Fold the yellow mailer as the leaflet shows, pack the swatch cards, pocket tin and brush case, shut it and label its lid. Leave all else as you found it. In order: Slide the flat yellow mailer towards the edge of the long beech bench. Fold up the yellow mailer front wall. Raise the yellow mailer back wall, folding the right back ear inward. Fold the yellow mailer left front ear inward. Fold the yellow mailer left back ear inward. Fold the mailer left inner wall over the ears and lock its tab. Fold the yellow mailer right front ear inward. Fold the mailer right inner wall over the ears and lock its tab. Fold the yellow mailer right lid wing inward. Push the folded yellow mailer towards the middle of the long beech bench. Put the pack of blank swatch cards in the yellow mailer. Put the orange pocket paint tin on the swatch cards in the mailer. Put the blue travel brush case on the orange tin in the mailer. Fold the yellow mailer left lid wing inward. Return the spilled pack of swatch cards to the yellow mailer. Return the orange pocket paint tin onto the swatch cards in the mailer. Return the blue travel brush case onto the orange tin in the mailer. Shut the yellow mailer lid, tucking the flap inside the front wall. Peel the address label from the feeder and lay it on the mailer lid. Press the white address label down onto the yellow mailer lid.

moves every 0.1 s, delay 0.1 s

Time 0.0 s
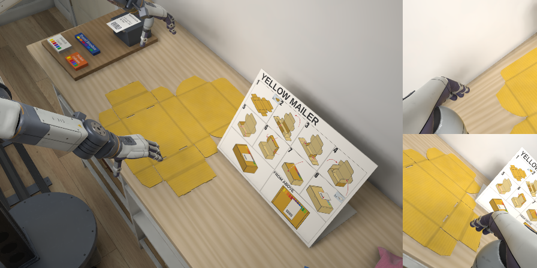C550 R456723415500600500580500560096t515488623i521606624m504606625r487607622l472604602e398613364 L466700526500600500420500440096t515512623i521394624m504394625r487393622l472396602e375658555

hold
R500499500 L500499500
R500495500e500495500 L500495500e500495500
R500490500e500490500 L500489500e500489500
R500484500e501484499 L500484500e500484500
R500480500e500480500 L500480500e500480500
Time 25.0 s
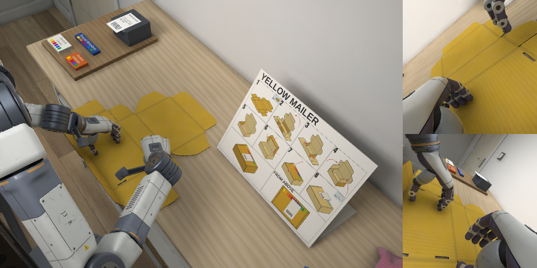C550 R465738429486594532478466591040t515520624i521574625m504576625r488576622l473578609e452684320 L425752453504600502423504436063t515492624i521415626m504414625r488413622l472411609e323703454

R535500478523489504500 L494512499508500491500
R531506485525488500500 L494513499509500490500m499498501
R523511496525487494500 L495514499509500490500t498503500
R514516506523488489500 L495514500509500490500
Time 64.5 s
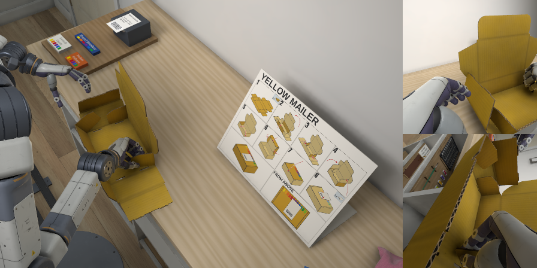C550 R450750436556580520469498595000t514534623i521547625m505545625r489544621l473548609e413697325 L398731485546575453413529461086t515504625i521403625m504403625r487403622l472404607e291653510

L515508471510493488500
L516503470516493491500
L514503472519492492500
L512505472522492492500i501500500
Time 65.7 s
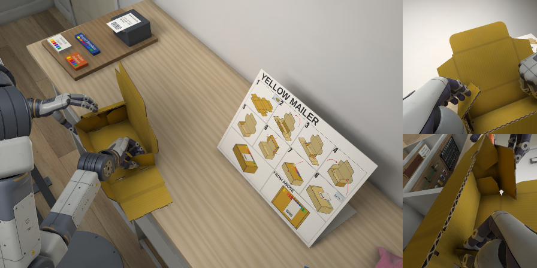C550 R450750436556580520469498595000t514534623i521547625m505545625r489544621l473548609e413697325 L408738467573567490434566464086t515504625i521403625m504403625r487403622l472404607e287680466

Rt502537482r500498499 Lt503478500
Lt503476499
Lt504469497
Lt504469494
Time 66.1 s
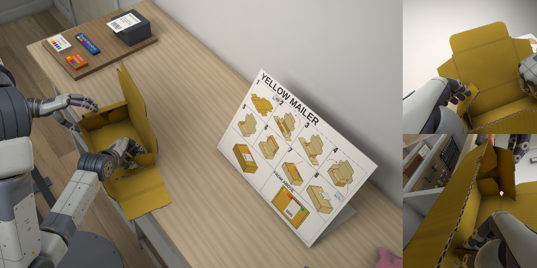C550 R450750436556580520469498595000t514534624i521547625m505545625r488544621l473548609e413697325 L408738467573567490434566464070t517487625i521403625m504403625r487403622l472404607e287680466

Lt504473493
Lt502486496
Lt500506501
Lt496526505
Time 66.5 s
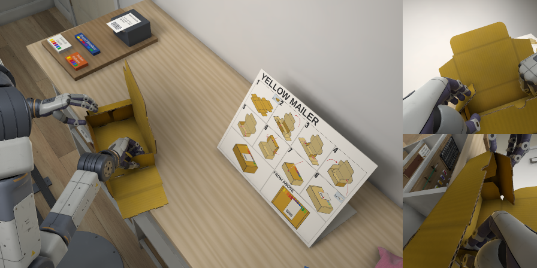C550 R450750435556580520469498595000t514534624i521547625m505545625r488545621l473548609e413697325 L408738467573567490434566464040t521458619i521403625m504403625r487403622l472404607e287680466

Lt495529505
Lt494530503
Lt498507501
Lt501495500
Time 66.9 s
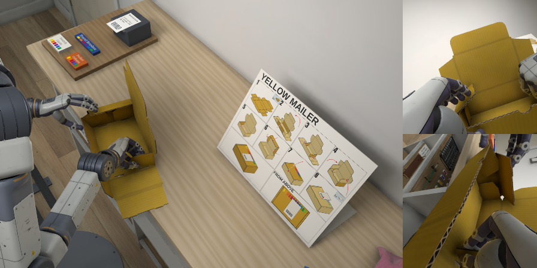C550 R450750435556580520469498595000t514534624i521547625m505545625r488545621l473548609e413697325 L408737467573567490434566464069t517486625i521403625m504403625r487403622l472404607e287680466

Lt502489500
R500504500
R500507500500500500500
R500510500 Lt500498500
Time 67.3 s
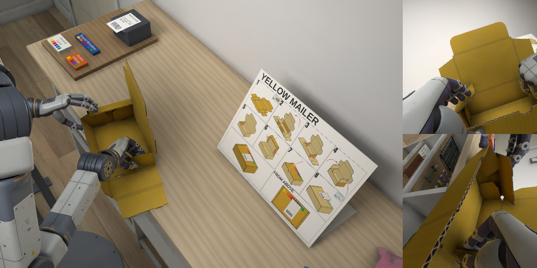C550 R450750435556580520469498595000t514534624i521547625m505545625r488544621l473548609e413697325 L408737467573567490434566464064t517481625i521403625m504403625r487403622l472404607e287680466

R500511500500500499500
R501512499
hold
R501511499t507538480i497478488m501490494r500498498
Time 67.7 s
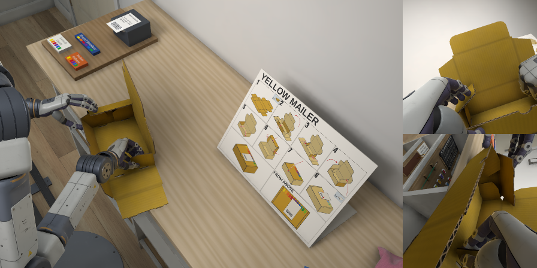C550 R450750436558578522469497595000t513534624i521547625m505545624r488544621l473548609e411697326 L408737467573567490434566464062t518480625i521403625m504403625r487403622l472404607e287680466

hold
hold
hold
L504501504500501501500
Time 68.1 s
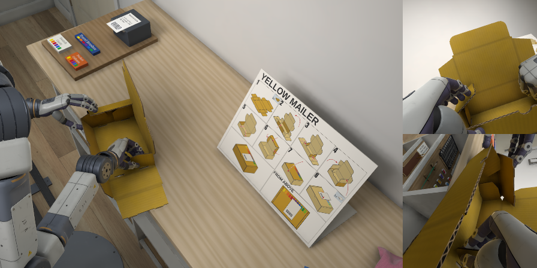C550 R450750436558578522469497595000t514535623i521547625m504545624r488544620l473548609e411697326 L408737467573567490434566464062t518480625i521403625m504403625r487403622l472404607e287680466

L506501508501502502500
L509502511502503502500
L510502512502504501500t500499499
L511502512501506500500
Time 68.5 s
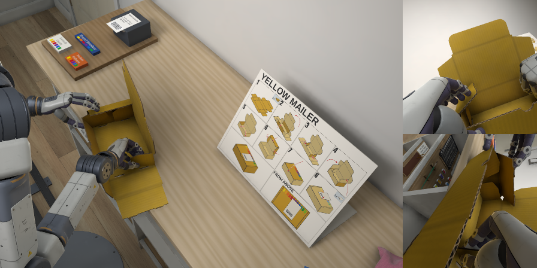C550 R450750436558578522469497595000t514535623i521547625m504545625r488544620l473548609e411697326 L410738469572569489432565467062t518480625i522403625m504403625r487403622l472404607e288681469

L510502510502509501500
L509501507504514504500
L507501502506518508500
L506500499509518511500
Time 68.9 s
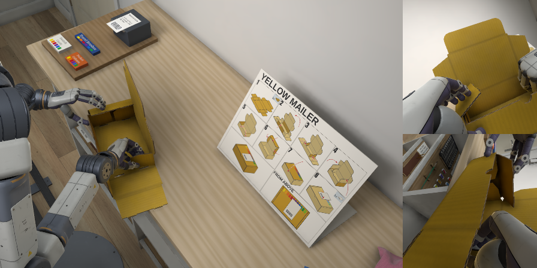C550 R450750436558578522469497595000t514535623i521547625m504545625r488544620l473548609e411697326 L413738472568571482427565478062t519480624i521403625m504403625r487403622l472404607e293680483

L506501498511516512500
L504500498508510508500t498499500
L502501499504504504500
L501501500
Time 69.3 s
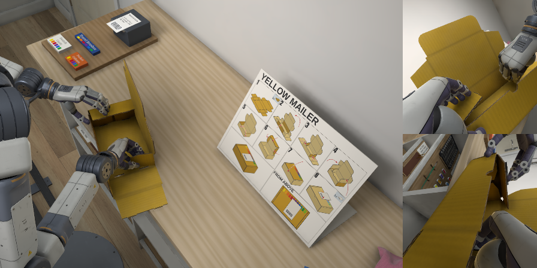C550 R450750436558578521469497595000t514535623i521547625m504545625r488544620l473548609e411697326 L414739472554582479417555502063t519480624i521403625m504403625r487403622l472404607e298675498

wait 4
L502501502
hold
hold
hold
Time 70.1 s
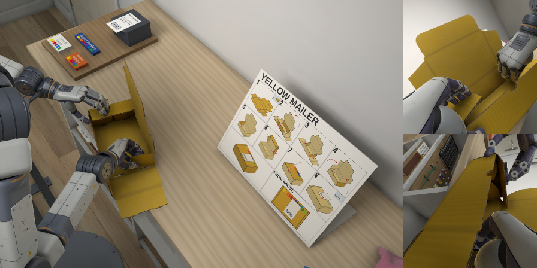C550 R450750436558578522469497595000t514535623i521547625m504545625r488544620l473548609e411697326 L414739471553582479416554503063t519480624i521403625m504403625r487403622l472404607e298675498

L503503503496504500500
L504505505493508499500
L504506506493508500500
L502507504496507502500
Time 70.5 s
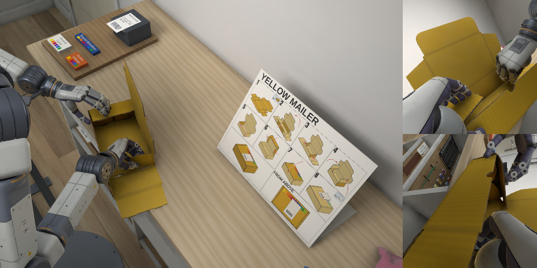C550 R450750436558578522469497595000t514535623i521547625m504545625r488545620l473548609e411697326 L414740472552580471417556506063t519480624i521403625m504402625r487403622l472404607e303672506

L502506500500507503500
L502505498504509503500
L503504497507509505500
L503503497509508506500m500502500
